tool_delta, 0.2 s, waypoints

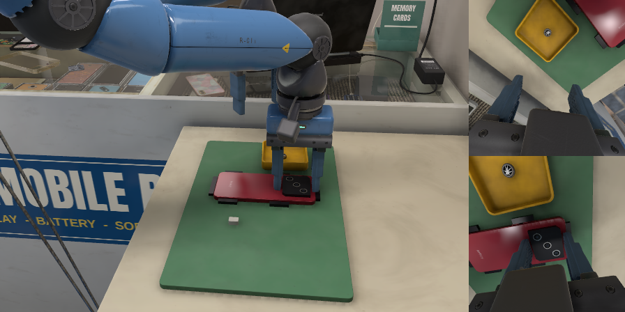R 91 409 620, 0 100 0, 99 -1 -12, 48. L 37 340 776, 0 100 0, -89 0 -46, 70. Base. Camera 438, -1 50 86, 100 2 0

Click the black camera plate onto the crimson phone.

R500500500500500500507 L500500500
